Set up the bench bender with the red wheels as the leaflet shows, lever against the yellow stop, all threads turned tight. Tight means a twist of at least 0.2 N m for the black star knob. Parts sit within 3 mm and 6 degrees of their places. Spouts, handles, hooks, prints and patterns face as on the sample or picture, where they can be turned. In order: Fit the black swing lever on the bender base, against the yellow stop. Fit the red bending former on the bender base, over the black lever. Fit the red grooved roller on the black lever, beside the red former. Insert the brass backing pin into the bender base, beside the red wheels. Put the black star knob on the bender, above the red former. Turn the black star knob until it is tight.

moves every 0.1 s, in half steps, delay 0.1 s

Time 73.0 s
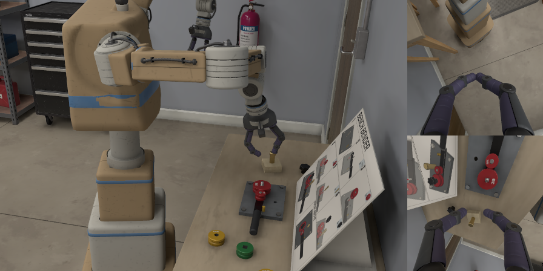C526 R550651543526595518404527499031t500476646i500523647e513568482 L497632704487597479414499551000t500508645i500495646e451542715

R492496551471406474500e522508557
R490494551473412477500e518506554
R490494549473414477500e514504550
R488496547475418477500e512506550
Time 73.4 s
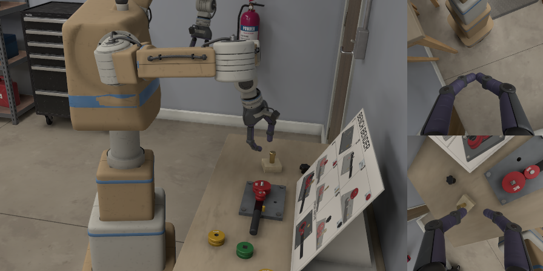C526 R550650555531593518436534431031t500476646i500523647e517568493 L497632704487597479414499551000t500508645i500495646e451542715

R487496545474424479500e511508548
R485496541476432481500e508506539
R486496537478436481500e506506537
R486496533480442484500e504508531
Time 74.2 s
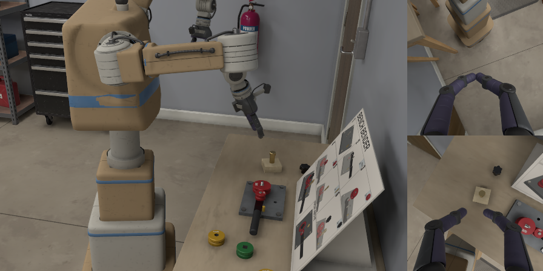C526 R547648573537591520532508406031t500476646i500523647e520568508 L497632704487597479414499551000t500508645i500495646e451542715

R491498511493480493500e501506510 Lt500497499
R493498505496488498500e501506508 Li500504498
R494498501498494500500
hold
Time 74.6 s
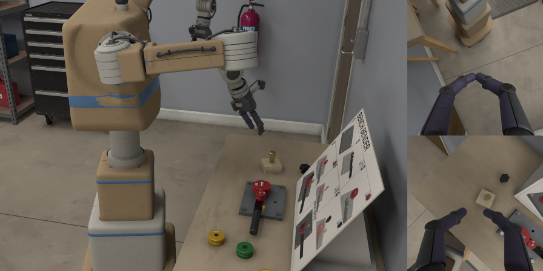C526 R546648576538590521547500412031t500476646i500523647e520567511 L497632704487597479414499551000t500508645i500495646e451542715

Li500504499
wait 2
R509502495 Lt500498499
R525508491
R542516485500500498500
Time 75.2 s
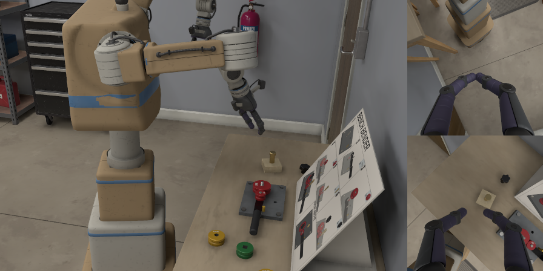C526 R547648576538590521548500412031t500476646i500523647e520567511 L497632704487597479414499551000t500508645i500495646e451542715

R552522482 Li500503498
R548530485
R536536488
R515532492
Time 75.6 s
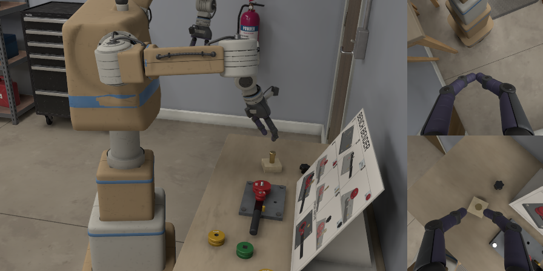C526 R557654573538590521548500412031t500476646i500523647e520572508 L497632704487597479414499551000t500509645i500495646e451542715

R500526496
R496514498
R494504497
hold
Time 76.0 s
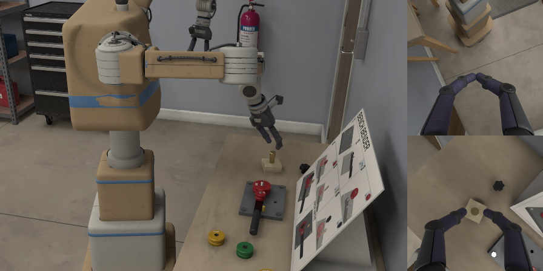C526 R560659572539590521548500412031t500476646i500523647e520576508 L497632704487597479414499551000t500508645i500495646e451542715

hold
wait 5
R496512498
R498524498
R498530498
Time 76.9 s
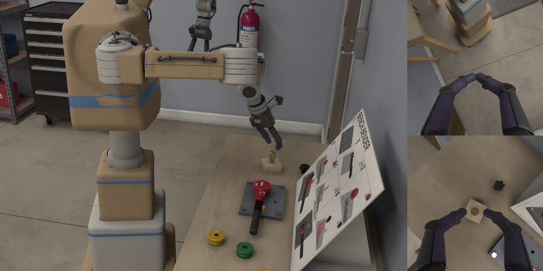C526 R560660572539590521548500412031t500476646i500523647e520576508 L497632704487597479414499551000t500508645i500495646e451542715

R496530498
R495522495
R494516497
hold
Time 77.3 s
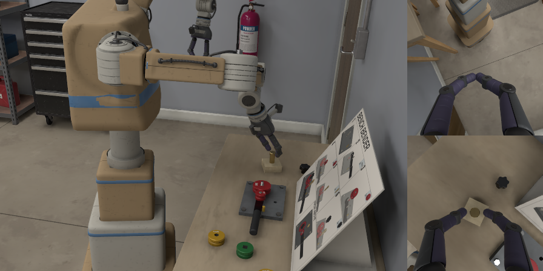C526 R560667572539590521548500412031t500476646i500523647e520580509 L497632704487597479414499551000t500508645i500495646e451542715

hold
hold
Rt500505500i500494500
hold
Rt500505500i500494500
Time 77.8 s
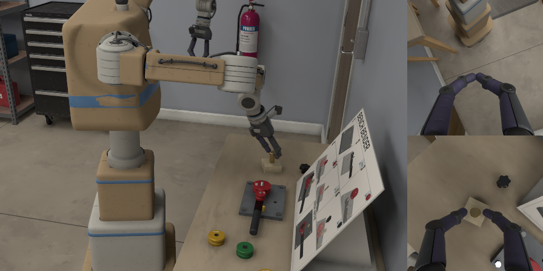C526 R560668572539590521548500412026t500478646i500521647e520581509 L497632704487597479414499551000t500508645i500495646e451542715

Rt500505500i500494500
Rt500505500i500494500
Rt500505500i500499499
Rt500511495i500482492
Rt500522488i500466480
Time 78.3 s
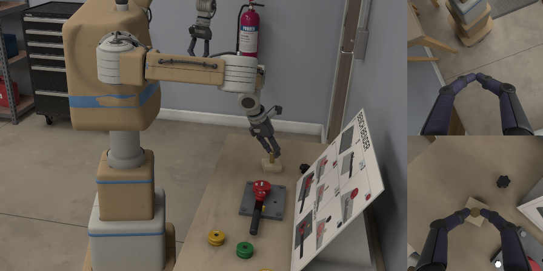C526 R560668572539590521548500412017t500483647i500517648e520581509 L497632704487597479414499551000t500508645i500495646e451542715

Rt500530482i500455469
Ri500456470
R496490498
R496472498
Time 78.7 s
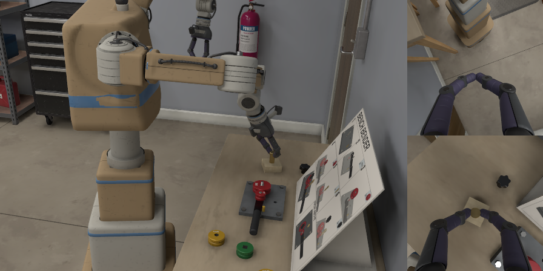C526 R560668572539590521548500412013t500486645i500515646e520581509 L497632704487597479414499551000t500508645i500495646e451542715

R495462487500504500500
R493464473500512502500
R491470453500518502500
R490478428500522500500
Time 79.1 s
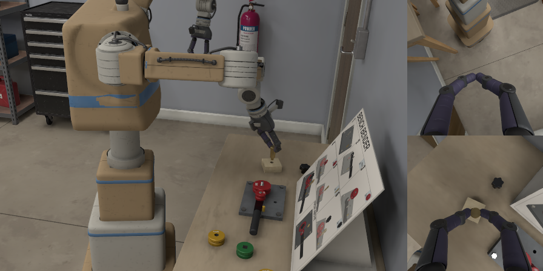C526 R560661570539590519544500410012t500486645i500515646e520577507 L497632704487597479414499551000t500508645i500495646e451542715

R488484410500524500500
R488490400500524500500
R488494398500524500500
R490498398498524500500
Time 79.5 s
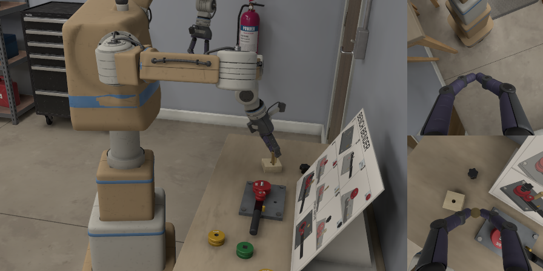C526 R558658552542590513528501404012t500486645i500515646e518574493 L497632704487597479414499551000t500508645i500495646e451542715

R490502398498524502500
R489508402500526502500
R488514412500524500500
R490520428498522500500
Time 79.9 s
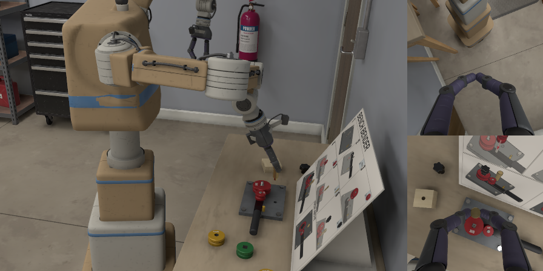C526 R557658530543590505510501400012t500486645i500515646e512575478 L497632704487597479414499551000t500508645i500495646e451542715

R493526453498516500500
R494530479500510500500
R495524495
hold
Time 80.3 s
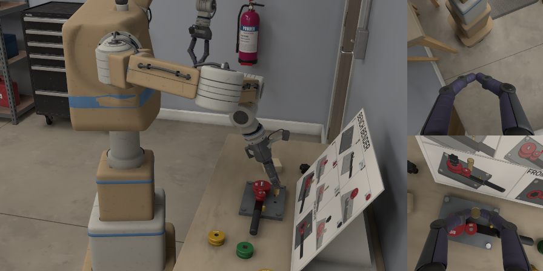C526 R556664519544590499498500400012t500486645i500515646e508578472 L497632704487597479414499551000t500508645i500495646e451542715

hold
hold
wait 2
R498498500
hold
